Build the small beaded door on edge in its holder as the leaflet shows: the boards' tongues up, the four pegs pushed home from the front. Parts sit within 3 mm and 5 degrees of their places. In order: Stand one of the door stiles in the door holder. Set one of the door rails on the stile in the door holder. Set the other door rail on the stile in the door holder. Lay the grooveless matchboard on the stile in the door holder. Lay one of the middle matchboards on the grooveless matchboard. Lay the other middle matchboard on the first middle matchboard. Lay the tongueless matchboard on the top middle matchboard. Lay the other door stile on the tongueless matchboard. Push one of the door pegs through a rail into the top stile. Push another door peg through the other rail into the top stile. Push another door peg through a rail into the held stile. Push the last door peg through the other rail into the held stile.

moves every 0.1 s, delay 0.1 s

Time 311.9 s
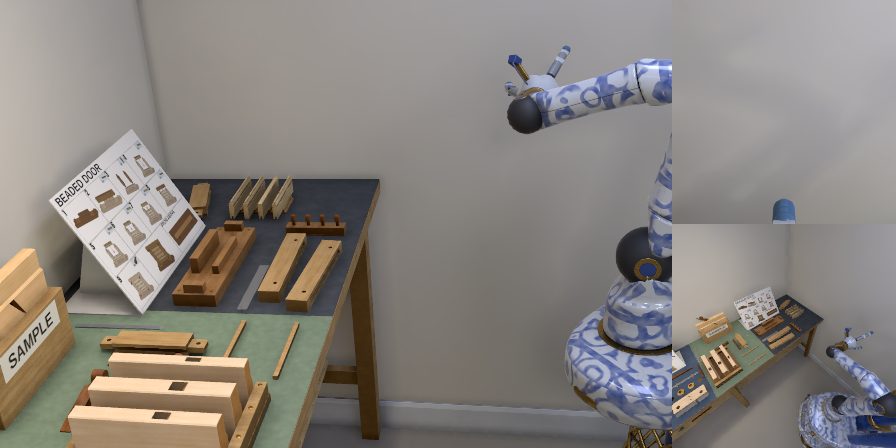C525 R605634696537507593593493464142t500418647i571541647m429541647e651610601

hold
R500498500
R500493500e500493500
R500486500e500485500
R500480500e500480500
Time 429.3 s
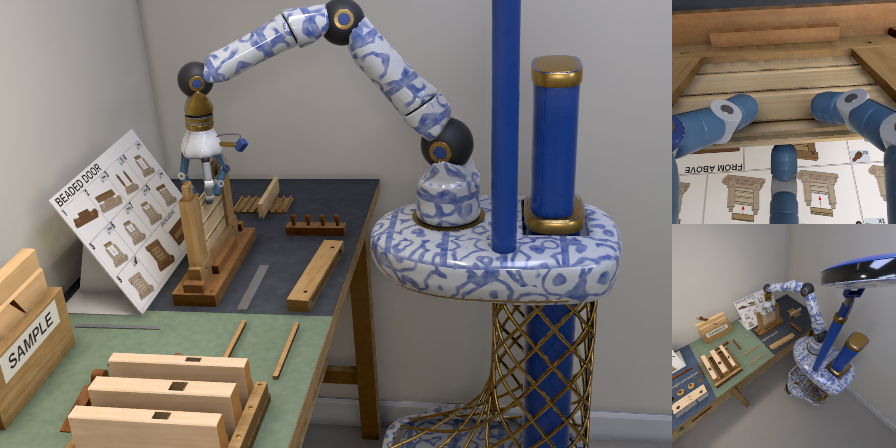C525 R416674676494600497432494427036t500473647i524513647m479512648e496591694

hold
R501499500
R501495500
R501489501
R505479502
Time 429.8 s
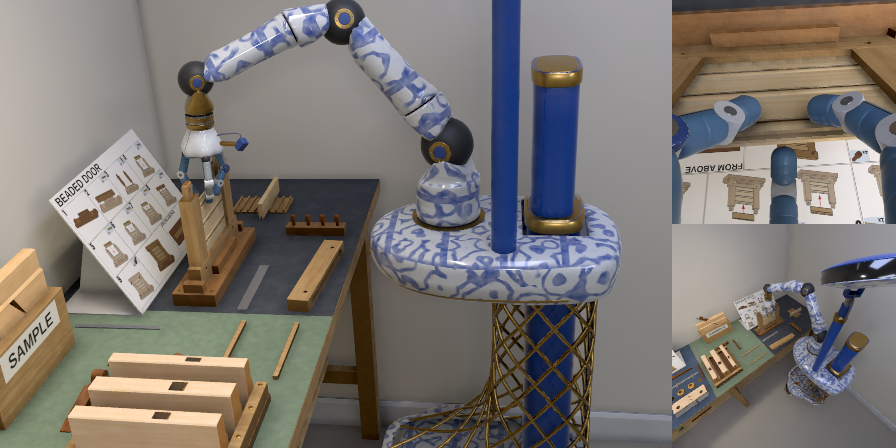C525 R416672676494600497432494427034t500475647i522512647m478512647e497591694

R512471505
R523468514500499499500
R530471524
R533480537501499499500
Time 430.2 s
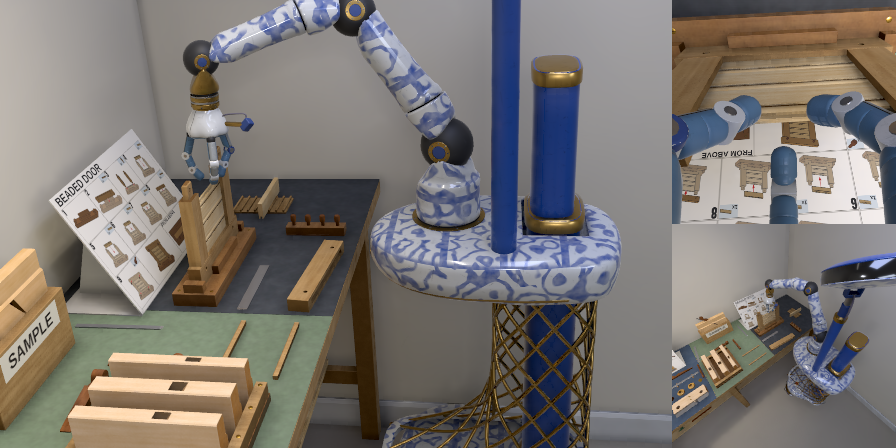C525 R423660680494600497433494426034t500475647i522512647m478512647e508584694

R532490546501499498500
R528499552
R525507556
R521513558501499498500e511499515
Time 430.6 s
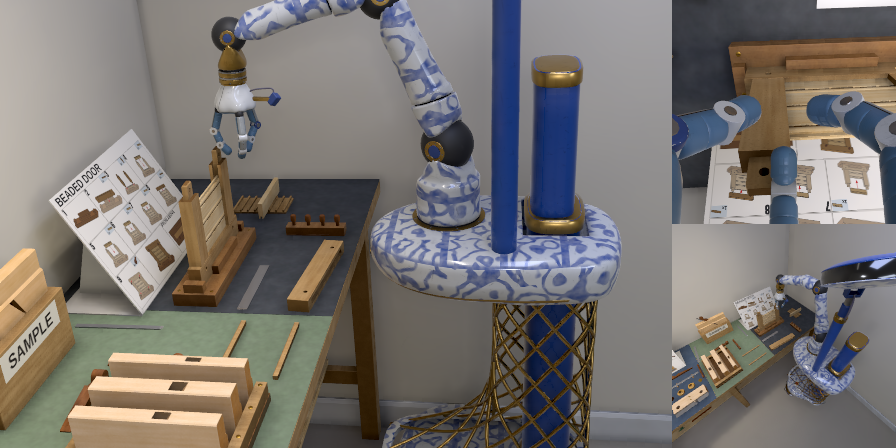C525 R436656697495600497433495426034t500475647i522512647m478512647e518579695

R518516557e505503519
R514520556
R511523554501500499500
R508527553
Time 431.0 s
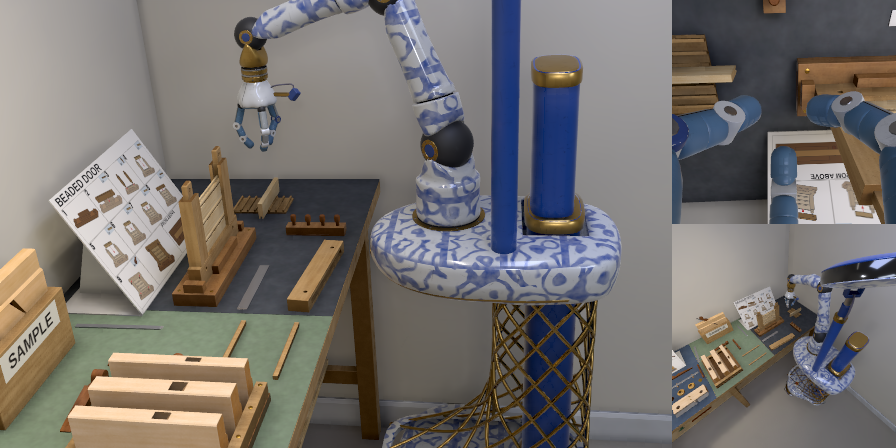C525 R445664722497600498434496425034t500475647i522512647m478512647e522580702

R504531553501499499500
R499535550502499499500
R495539546
R489540538
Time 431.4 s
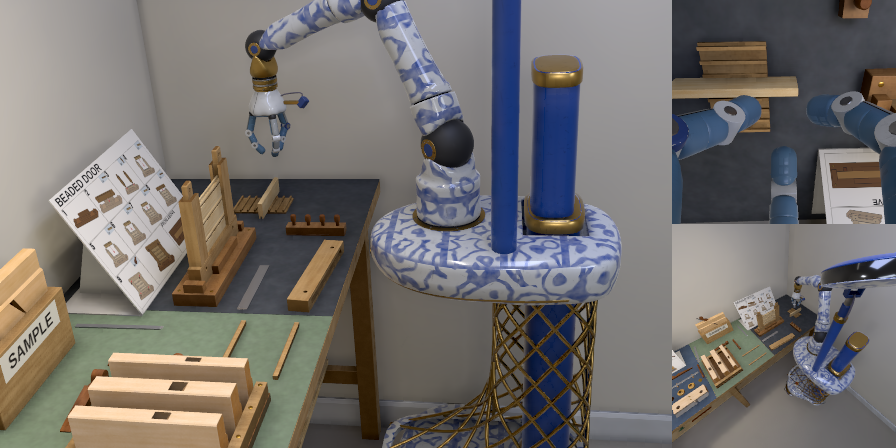C525 R447679748499600499435498424034t500475647i522512647m478512647e515590718

R485539530501499499500
R485532519
R488521509
R494510503
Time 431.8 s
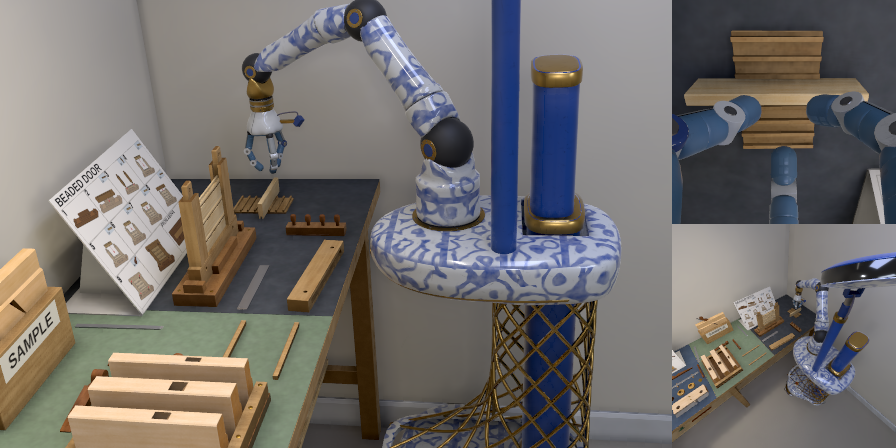C525 R443693759501600498435499424034t500475647i521512647m478512647e509599726

hold
R499500499
hold
hold
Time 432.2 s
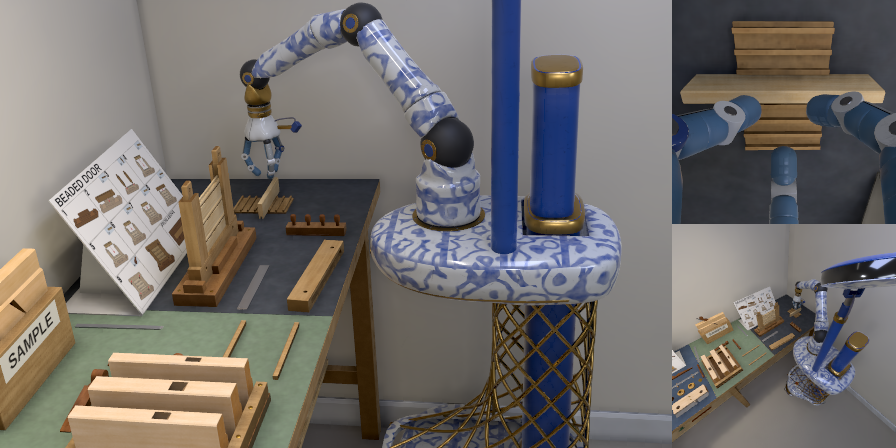C525 R441696760500600499435500424034t500475647i522512647m478512647e507601727

R500504500
R500509500
R500515500
R501520500
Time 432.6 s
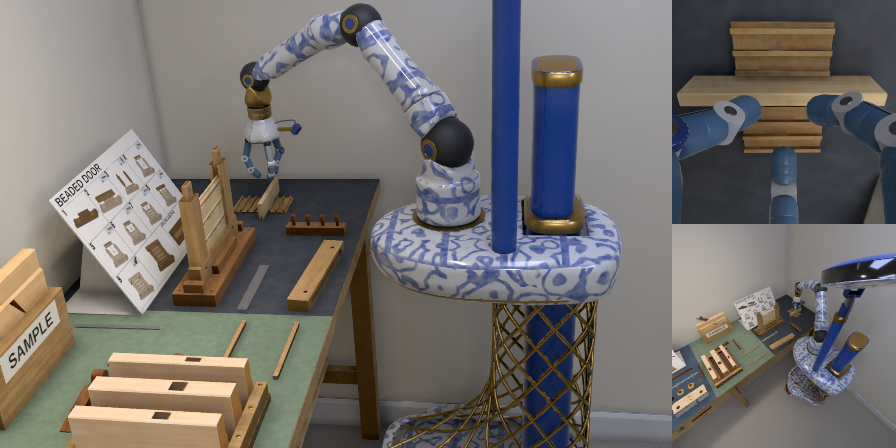C525 R441698760500600499435500424034t500475647i522512647m478512647e507602727

R501520500
R500518500501500501500
R500515499
R500513499
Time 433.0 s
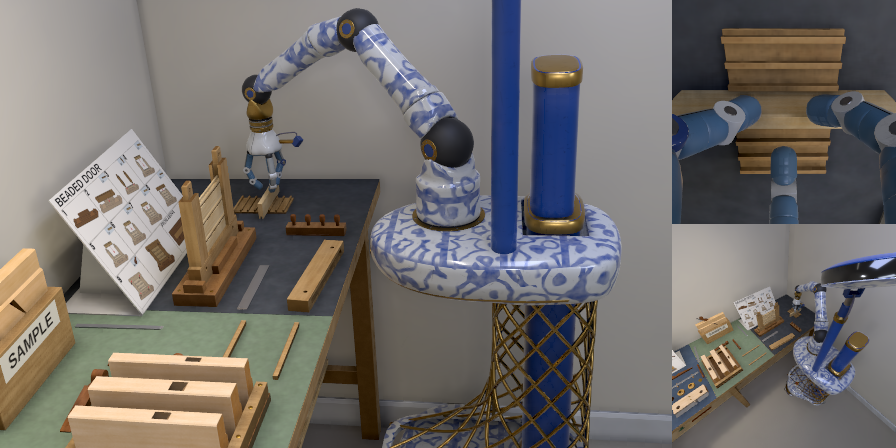C525 R441707760500600500435500424034t500475647i522512647m478512647e504605729

R500509500
R500506500
hold
hold
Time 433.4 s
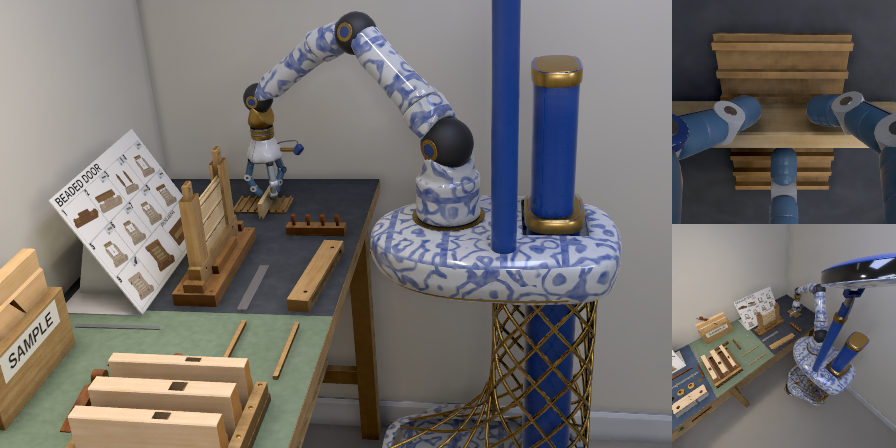C525 R441711760500600500435500424034t500475647i522512647m478512647e504606729

hold
Rm506497501
Rm507496500
Rm508495499
Rm510494498
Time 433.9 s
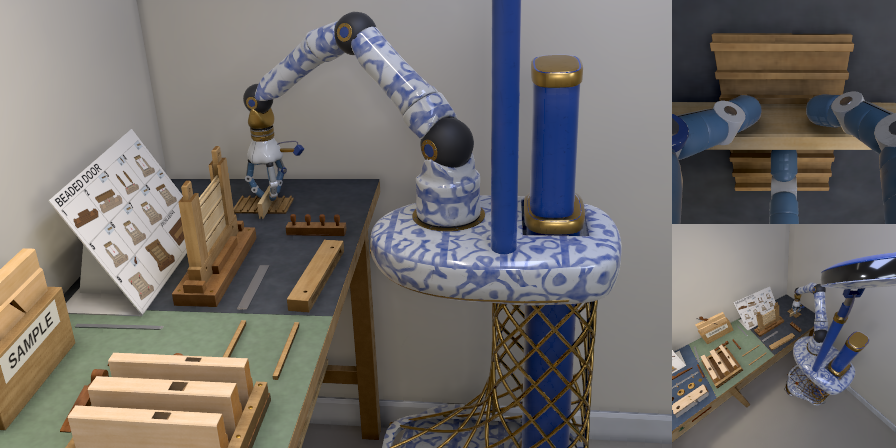C525 R441711760500600500435500424030t500475647i522512647m483510647e504606729

Rm510494497
Rm510494497
Rm511494495
hold
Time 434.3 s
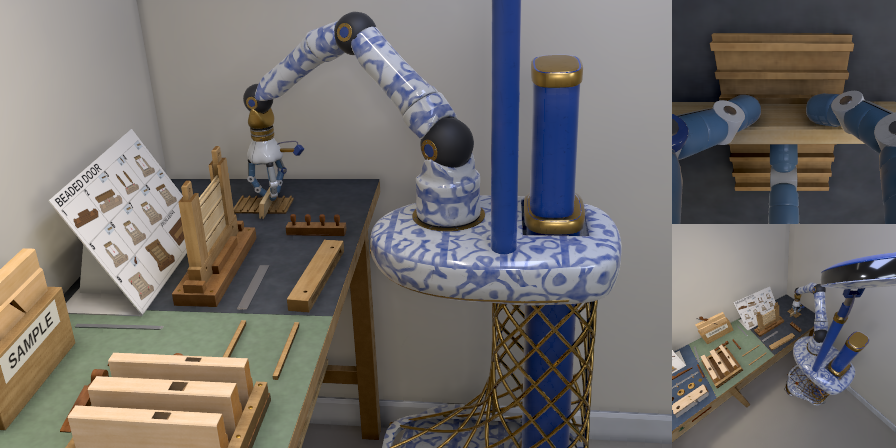C525 R441711760500600500435500424026t500475647i522512647m490506647e504606729

hold
Rt500502499i498502499
R501500501m509495495
R502500501
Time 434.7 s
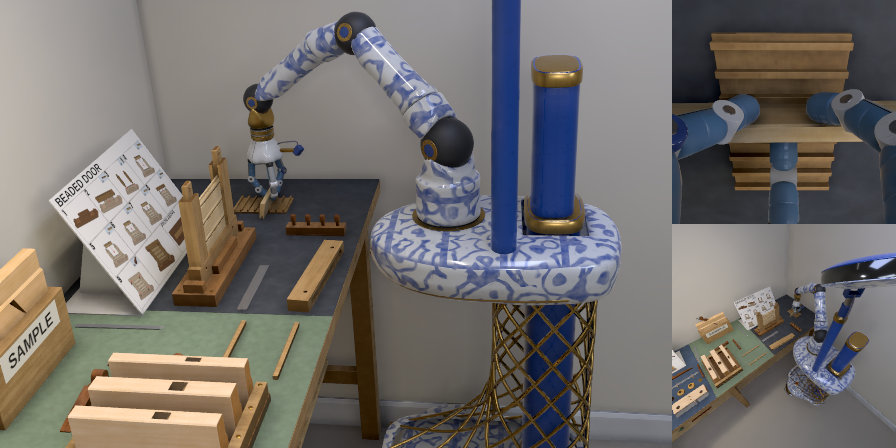C525 R441711760500600500435500424025t500474647i523511647m491505646e504606730

hold
R501500500
R501500500500500499500
hold
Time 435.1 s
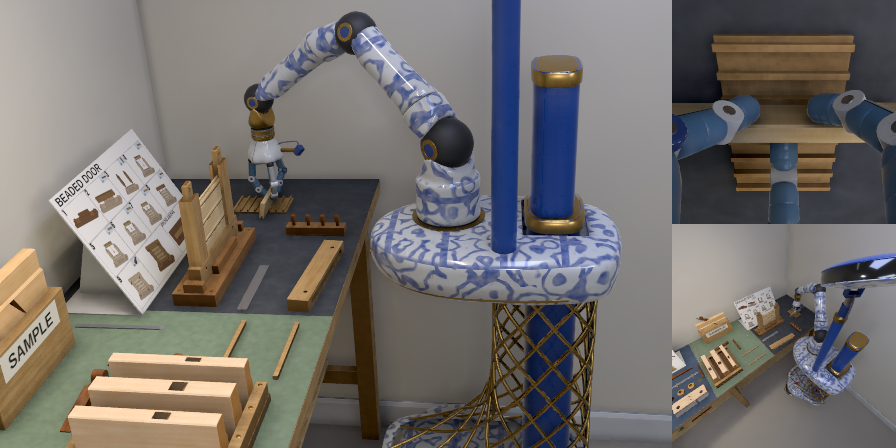C525 R441711760499600500435500424025t500475647i523512646m490505647e504606730

hold
R500496500
R501490500
R503478498500500500500
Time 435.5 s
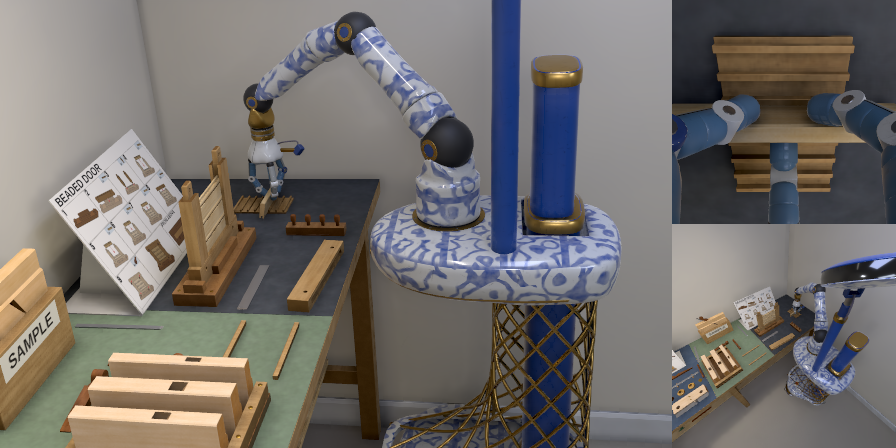C525 R441710760500600500435500424026t500474647i523512646m490505647e504606729

R507467494
R512460485
R515457475499500500500
R513458464
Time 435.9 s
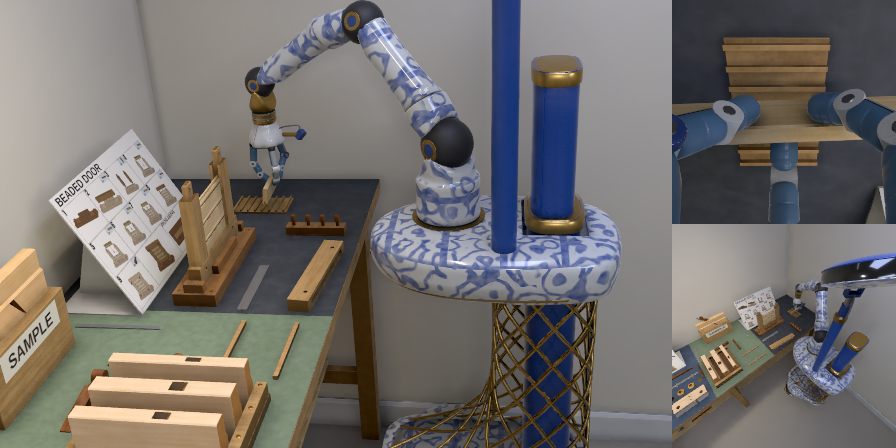C525 R444698757500600500435500424026t500475647i523512646m491505646e509598724

R509459455
R503462451499501499500e516478473
R497462449
R493464449498501500500
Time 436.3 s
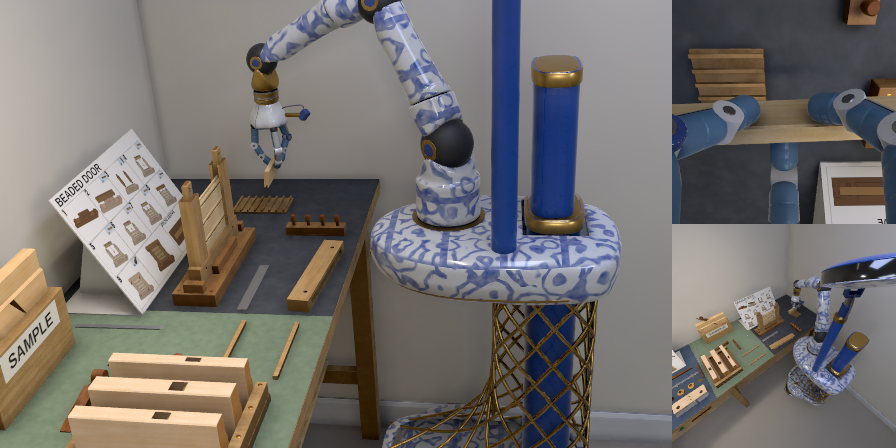C525 R447678736499600500434500425026t500475647i523512646m491505646e519583708

R490465447
R487466446
R484467447498500499500
R481468447
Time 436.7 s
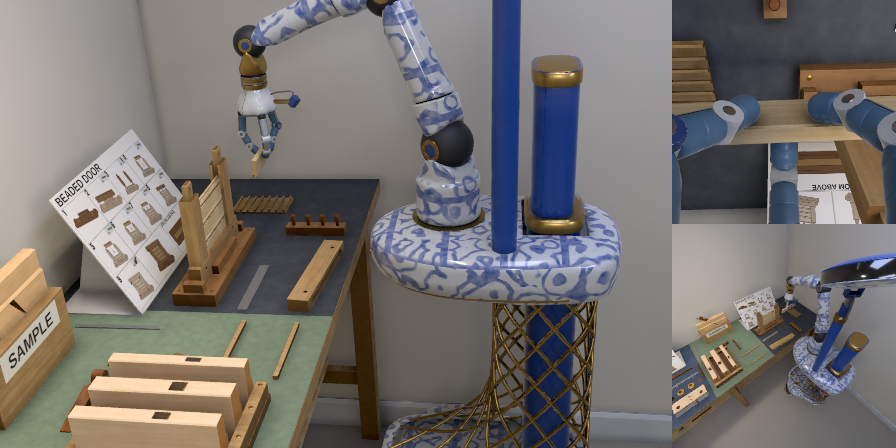C525 R442663713499600499434498425026t500475647i523512646m491505646e520580699

R479470448499501500500
R475471449499501500500
R472475451
R466482456
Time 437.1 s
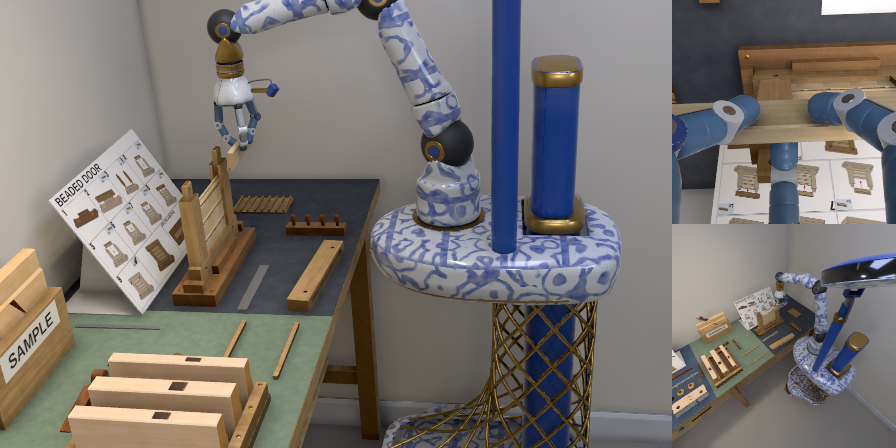C525 R432649690499600498433498426026t500475647i523512646m491505646e511582694

R464489465499501500500
R469496477
R478500487499500501500
R489501495
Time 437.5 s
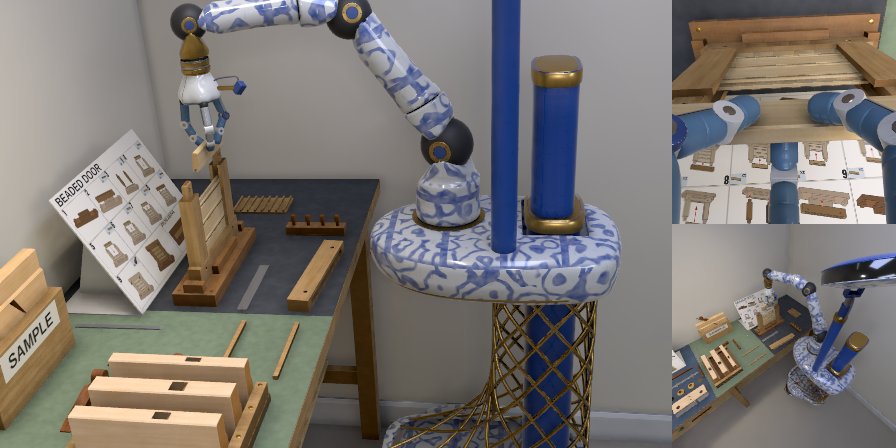C525 R419645678500600497432498427026t500475647i523512646m491505646e499589692

hold
hold
hold
hold
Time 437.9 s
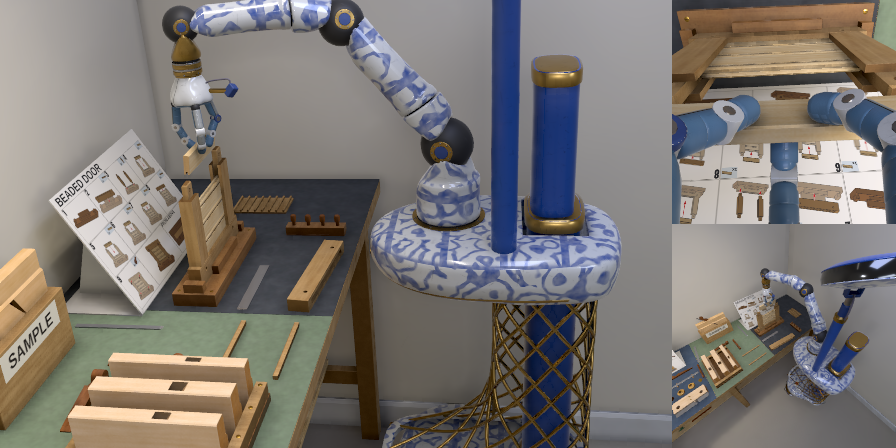C525 R416645677499600496432497426026t500475647i523512646m491505646e496591691

hold
R499499501
hold
R499500500
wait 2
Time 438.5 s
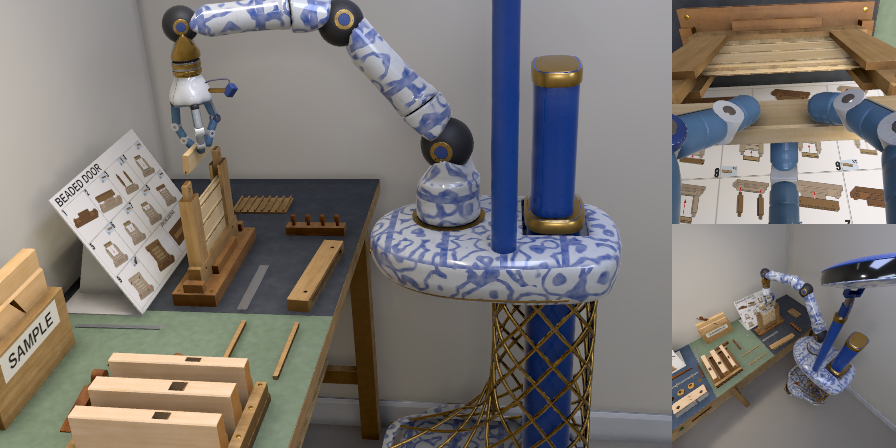C525 R415645677499600496432497426026t500475647i523512646m491505646e496591691

R500500500500500499500
R500501500500500497500
R499504500500500495500
R499505500500499494500
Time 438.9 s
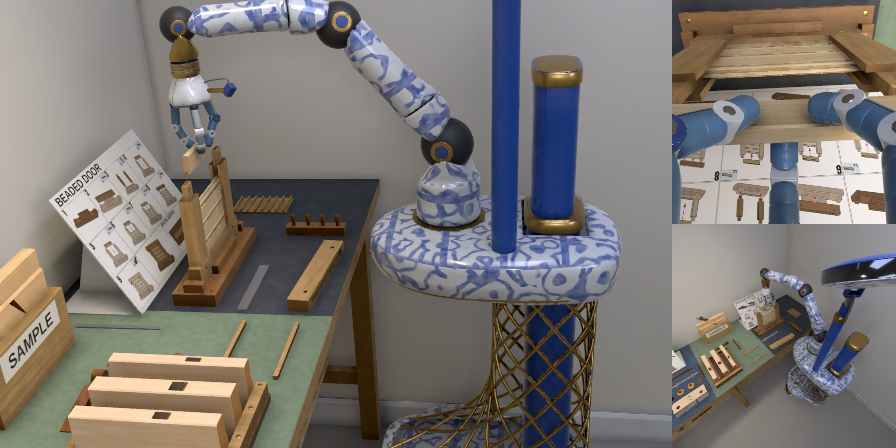C525 R415646677503600496432499426026t500475647i523512646m491505646e493593691

R499506499500499495500
R500508499500500497500
R501511500
R501513500
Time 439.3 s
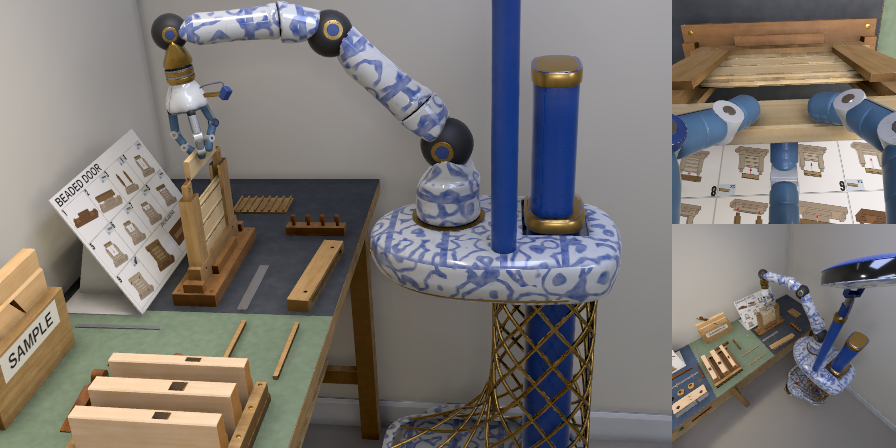C525 R415649677508600496433503426026t500475647i523512646m491505646e490596691

R502512500
R502510500
R500507500
R498506500
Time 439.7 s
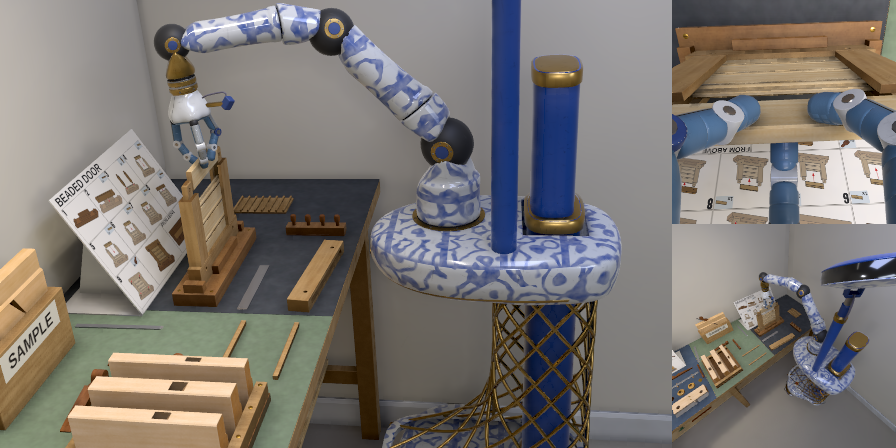C525 R416655677508600496433503426026t500475647i523512646m491505646e491596691

R497506500
R497506501
R499505501
R501504500
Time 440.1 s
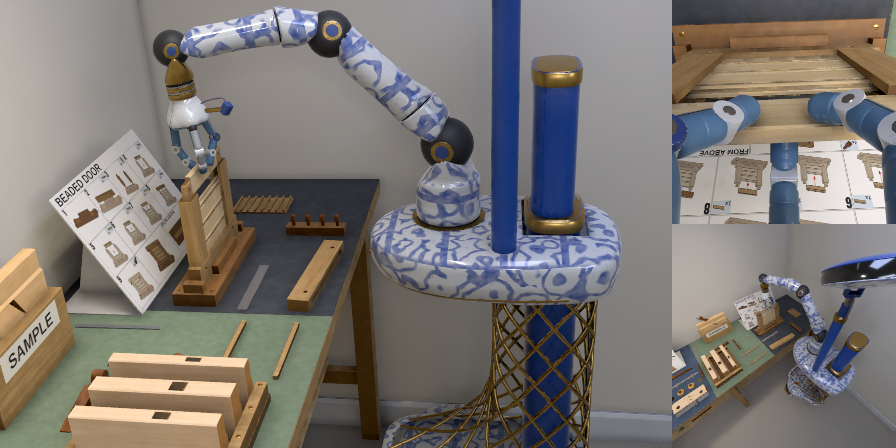C525 R415657677508600496433503426026t500475647i523512646m491505646e490597692

hold
hold
R500500500
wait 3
R500503500
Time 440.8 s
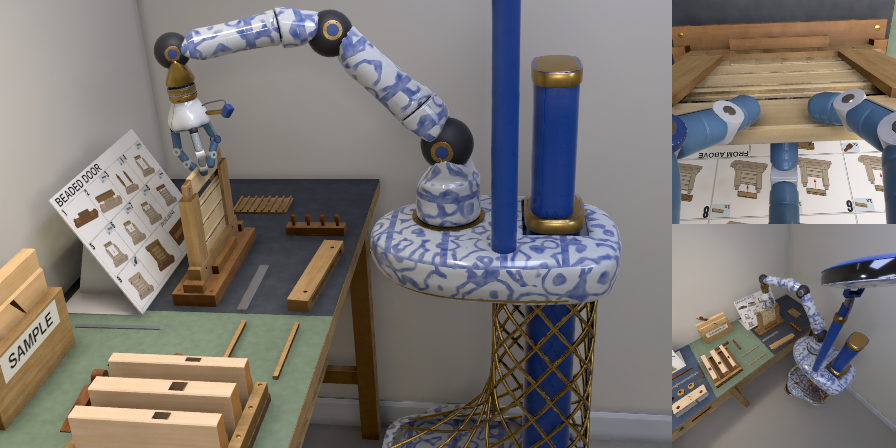C525 R415658677508600496433503426026t500475647i523512646m491505646e490597692

R500507500
R500510500
R501512500
R501510500
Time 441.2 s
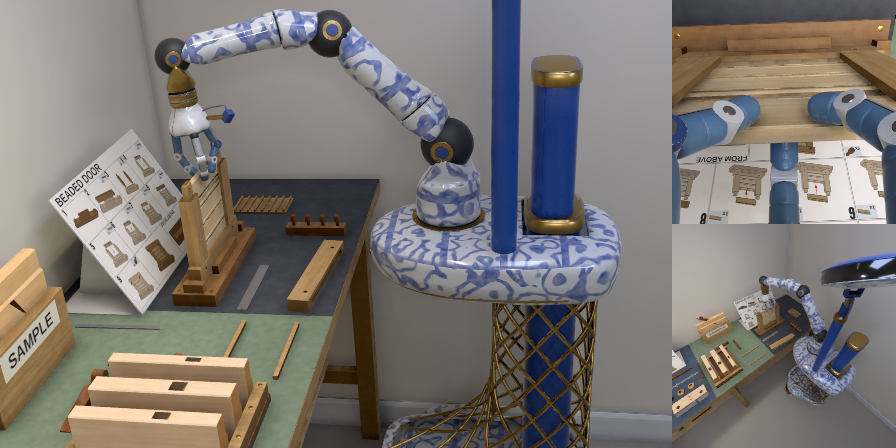C525 R415662677508600496433503426026t500475647i523512646m491505646e490597692

R500507500
R500504500
R500503500
hold
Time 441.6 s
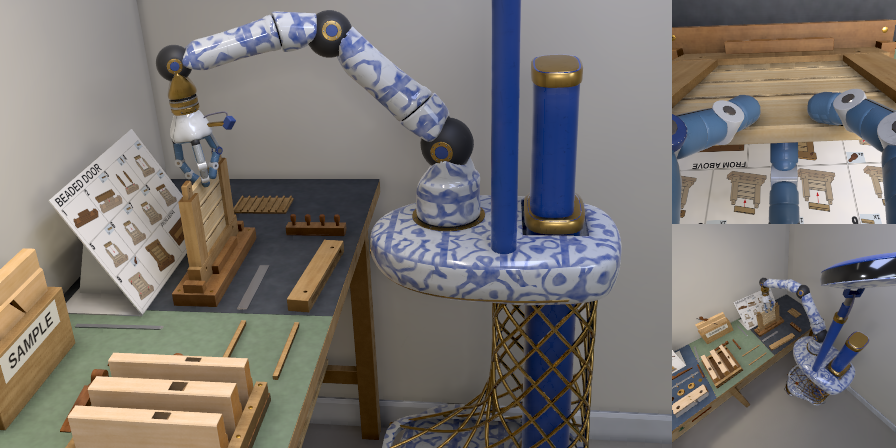C525 R415665677508600496433503426025t500475646i523512646m491505646e490597693

hold
Rt500488500i509505500m494504500
Rt500488499i508505500
Rt500490498i507504499m494504499
Rt500494499i506504499m494503499
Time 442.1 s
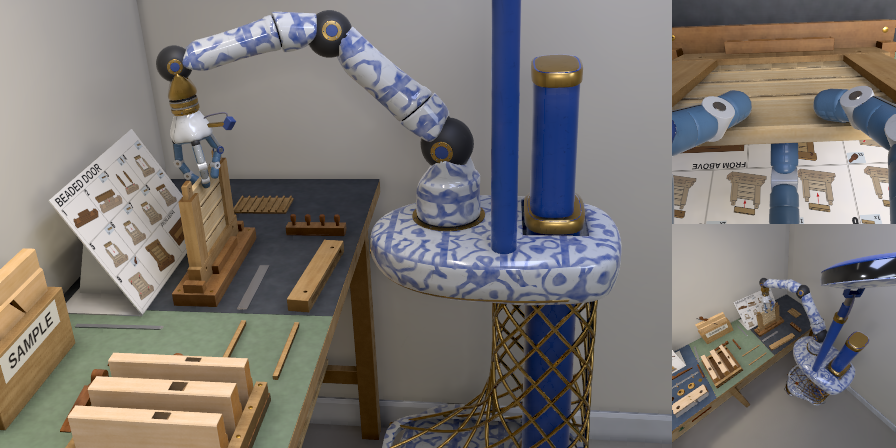C525 R415665677508600496433503426038t500466646i529515646m488507646e490597693

Rt500499501i502502501m493504500
Rt500501502i500501501m491505501
Rt500503501m490505501
Ri498500500m491505501
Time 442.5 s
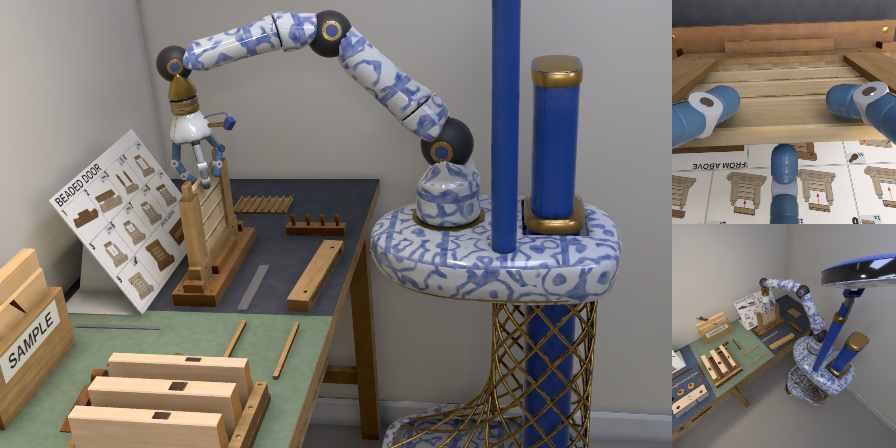C525 R415665677508600496433503426050t500462646i533518647m480512646e490597693

hold
hold
hold
R500495500
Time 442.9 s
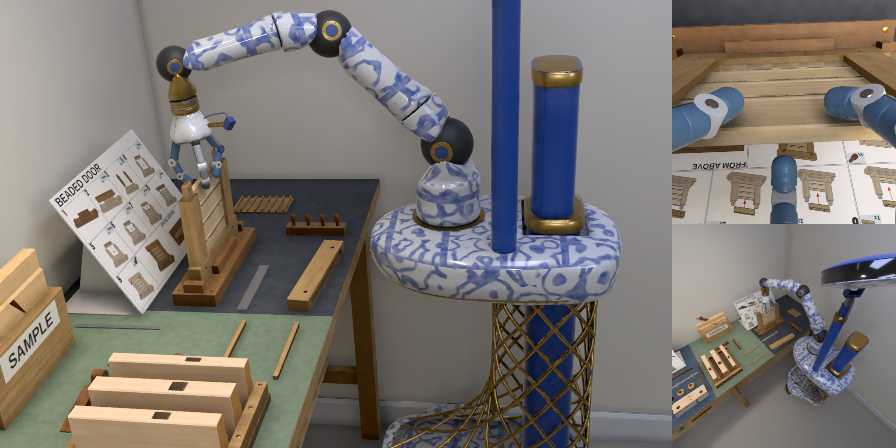C525 R415665677508600496433503426054t500464647i531518647m472516647e490597693

R501488500499500500500
R503480500498505501500
R508475500498513502500e513489504
R518479498496522501500
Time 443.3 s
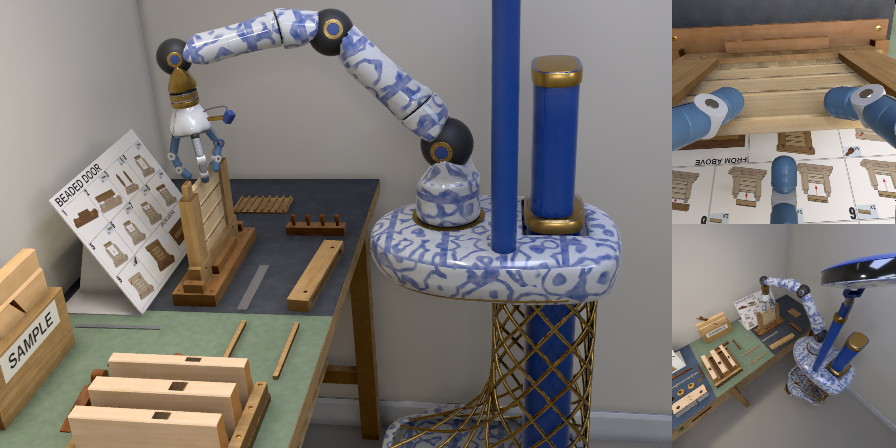C525 R416658676507600494428500430054t500464647i531518647m471517647e493594693

R527488497494530499500
R532500496492536496500
R534510496491539493500
R533516497491538491500
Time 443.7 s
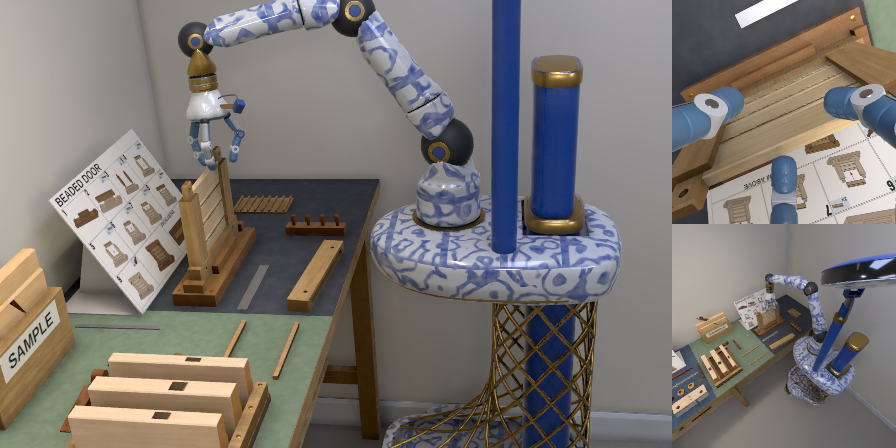C525 R426655674503599484407497464054t500464647i531518647m471517647e504586694

R531519497492538490500
R529521497492538489500
R528522497492537489500
R526522497492537488500
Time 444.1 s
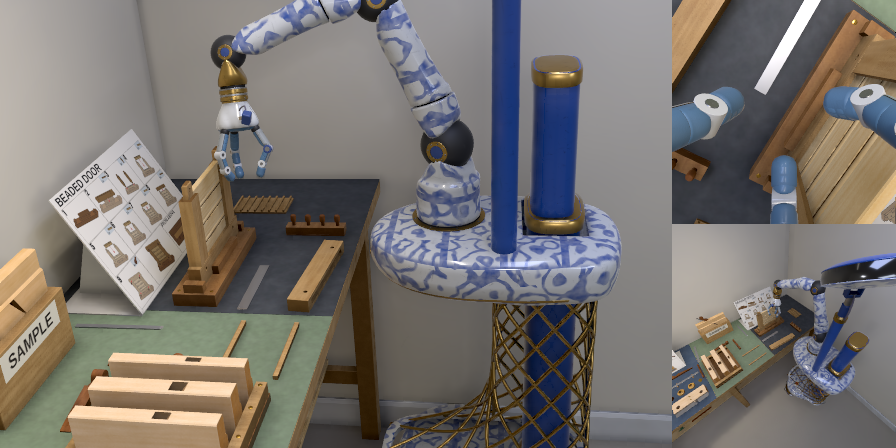C525 R441664672502595467405511528054t500464647i531518647m471517647e518579692

R524522498492537487500
R523522498492537486500
R522522497493536486500
R522523497493537485500
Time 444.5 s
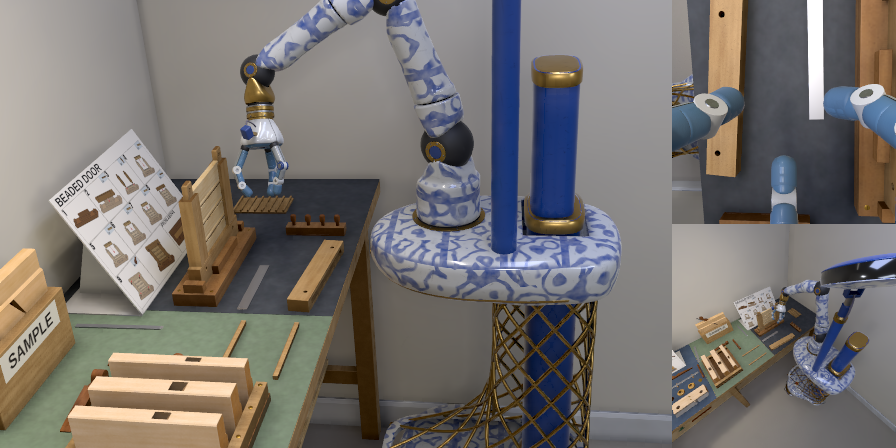C525 R450673670498590457433531567054t500464647i531518647m471517647e522577691

R520523498493536485500
R519524498493536484500
R518525498493535483500
R516525498493534482500
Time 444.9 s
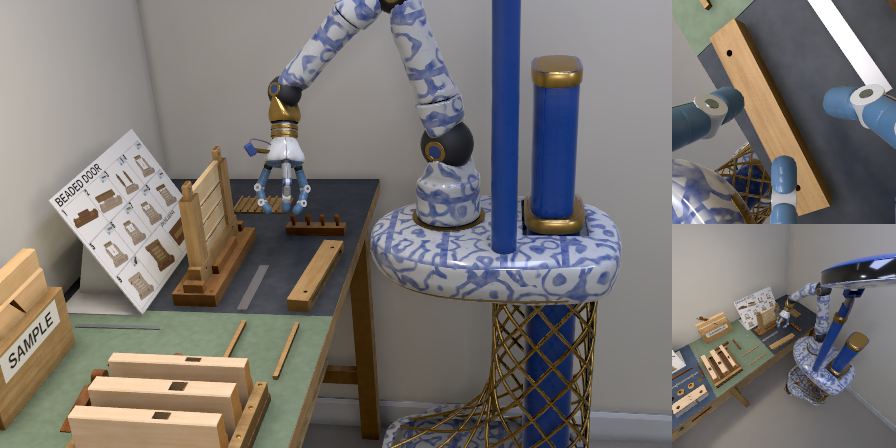C525 R459683668491585449487550586054t500464647i531518647m471517647e524577690

R514525498493534481500
R512525499494532482500
R509524499494530483500
R506518499495523486500e489506512
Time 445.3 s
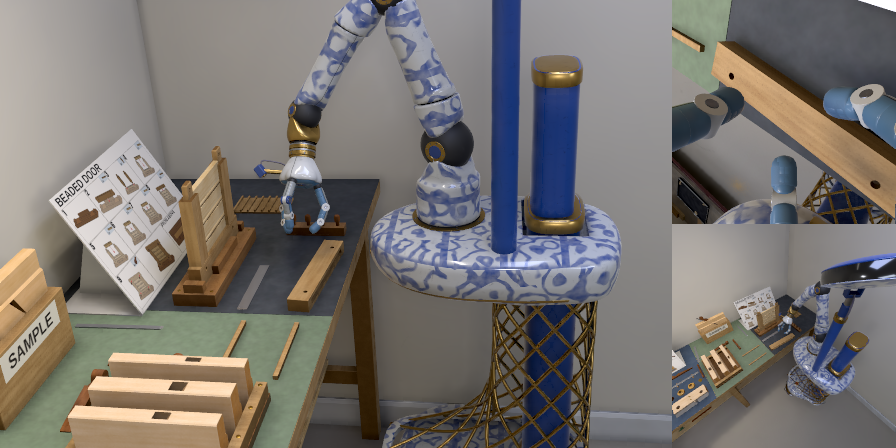C525 R465696667486582444549555568054t500464647i531518647m471517647e519579695

R503512500497514491500
R501506500499507496500
hold
hold
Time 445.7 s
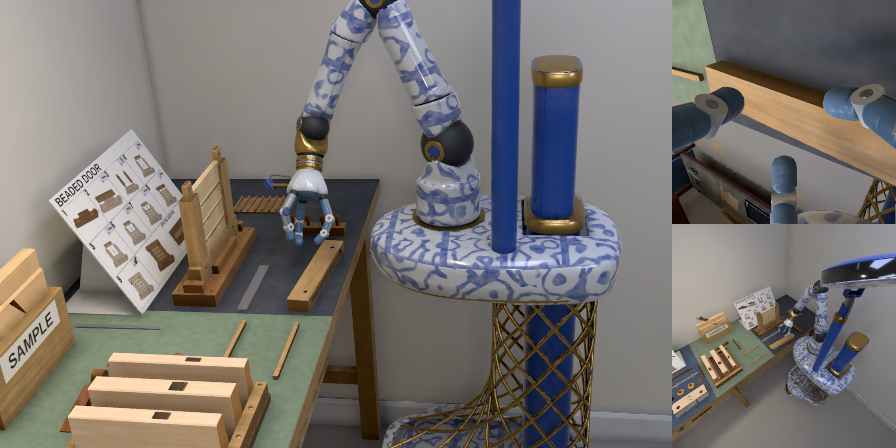C525 R466701667485581443567551554054t500464647i531518647m471517647e517580697

hold
Rt500510500i492495500m490506500
Rt500507503i494497502m485508502
Rt500508503i494497502m485508502
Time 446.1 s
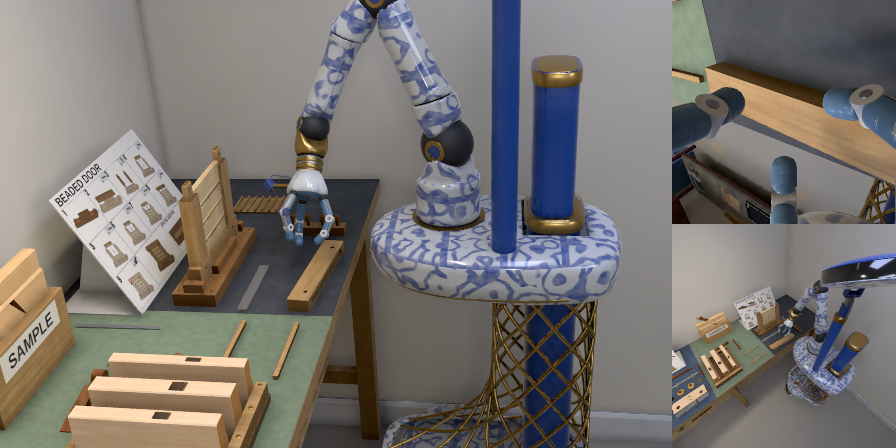C525 R466700667484581443567551554053t500466647i530517647m469518647e517580697

Rt500510501i494497502m485508500
Rt500514498i494496501m487508499
Rt500513497i493495500m489507498
Ri491495499
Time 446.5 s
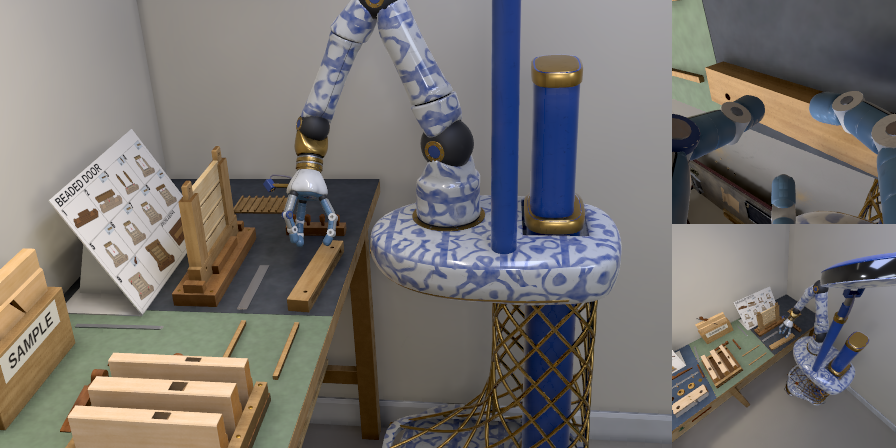C525 R466700667484581443567551554052t500480648i522513649m451528648e517580697

Ri491495498m496502499
Ri491495498
hold
hold
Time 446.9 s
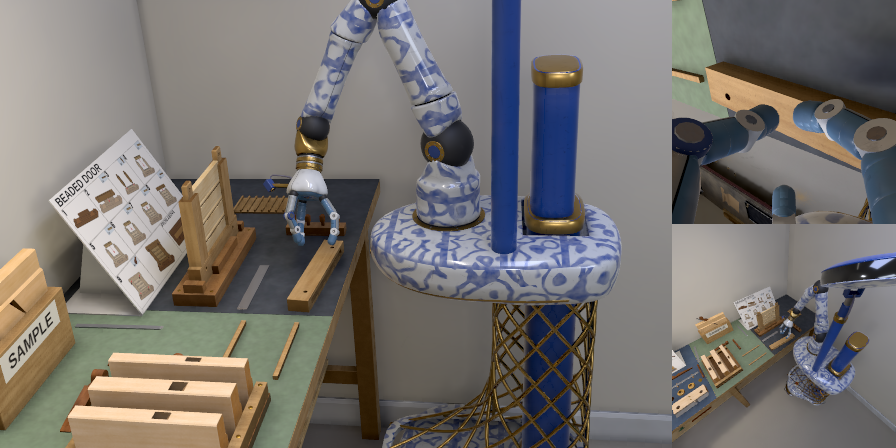C525 R466700667484581443567551554045t500488646i512507648m444532647e517580697

hold
R501504499
R501510497
R500516494500501500500
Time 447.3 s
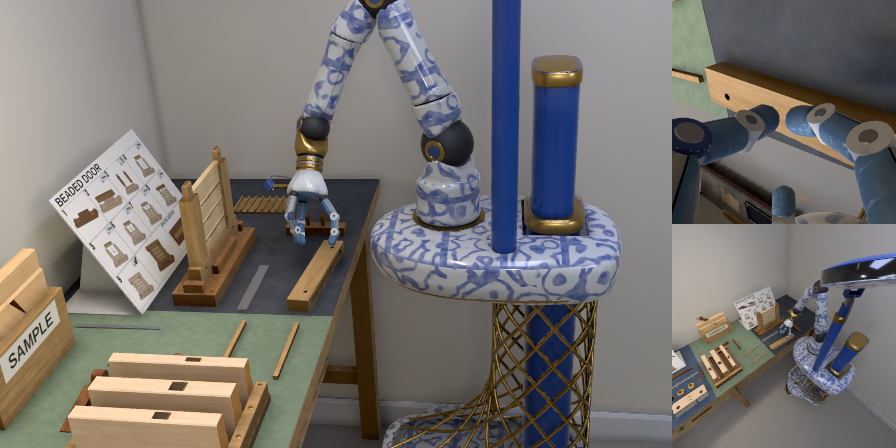C525 R466701667484581443567551554042t500488646i509505647m444532647e517581697

R501521492
R501522492
R500521493
R500517494
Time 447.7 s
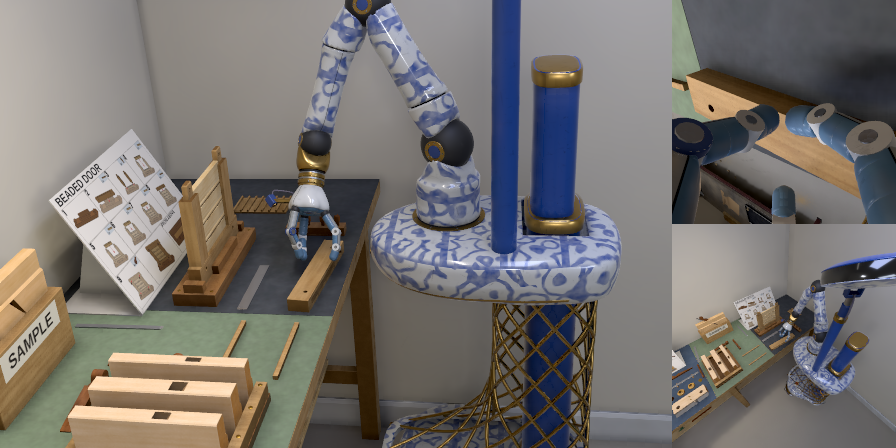C525 R466711663484581443567551553042t500488646i509505647m444532647e508587704

R499513496
R499509497
R500506498
hold
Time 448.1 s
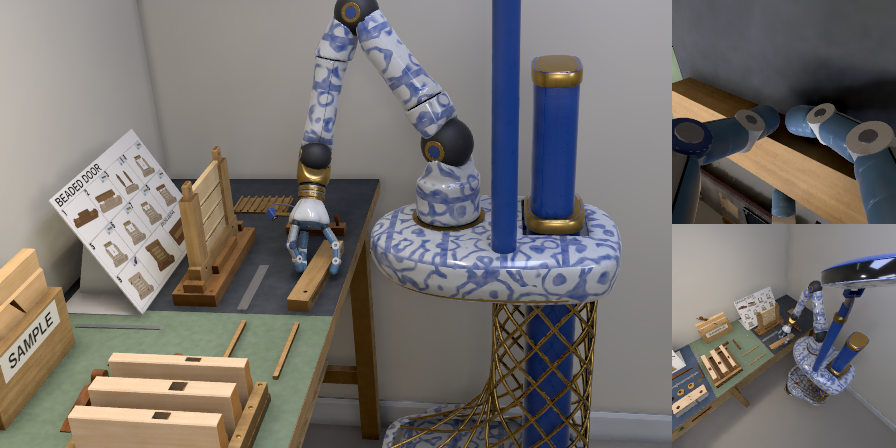C525 R466716662484581443568551554042t500488646i509505647m444532647e504590706

R500500500
hold
hold
R500500500m509495500
Rm515492501
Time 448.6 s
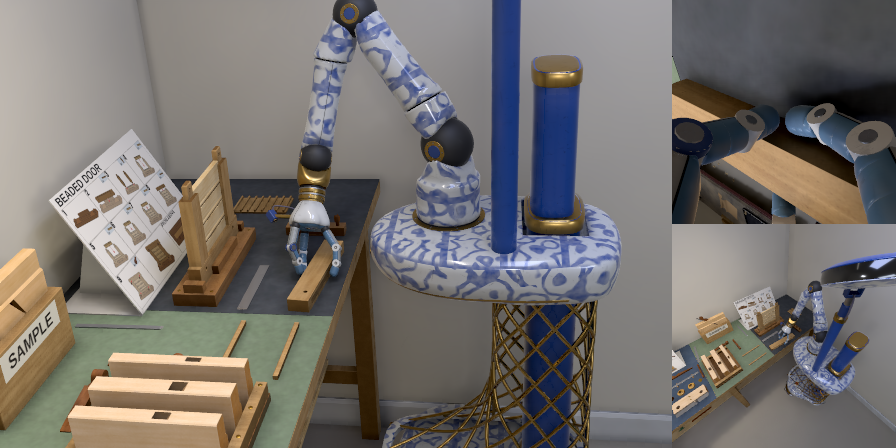C525 R466717661484581443567551554042t500488646i509505647m444532647e504591707

Rm515492501
Rm515492500
Rm514491499
Rt500501500i498501499m514491498
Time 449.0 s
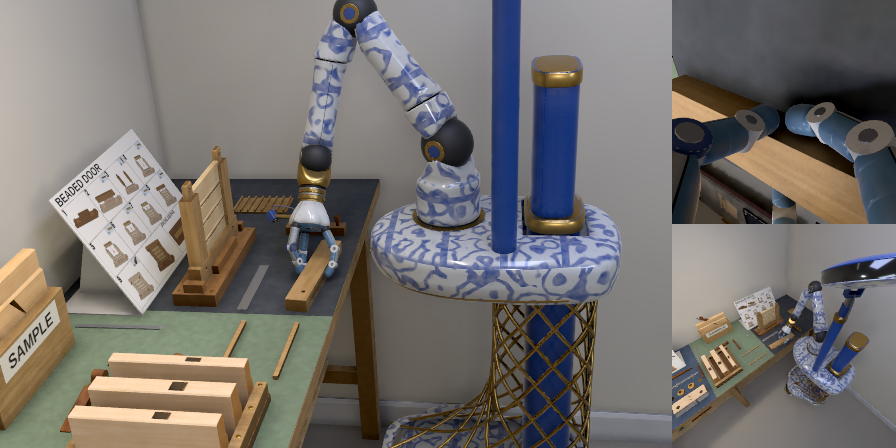C525 R466717661484581443567551554034t500488646i510504647m456526648e504591707

Rt500502500i497502498m514490498
Rt500504500i495503498
Rt500505499i494504498m513490498
Rt500506499i493505499
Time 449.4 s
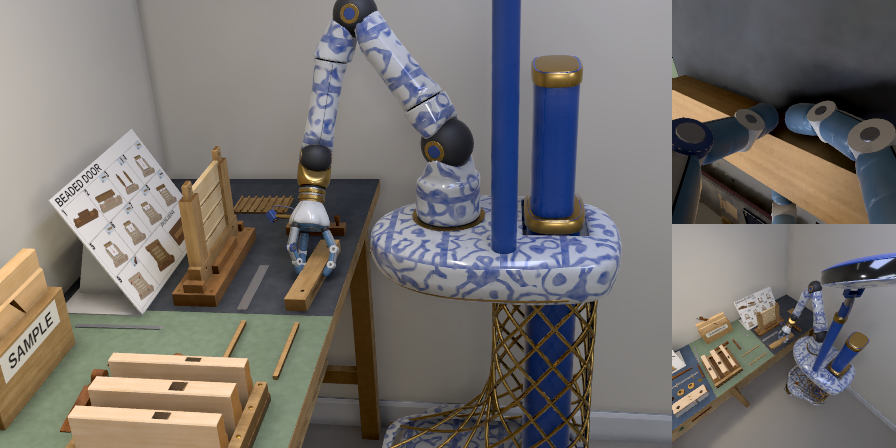C525 R466717661484581443567551553032t500487647i510504646m459524647e504591707

hold
hold
R501496500
R501490500501499501500
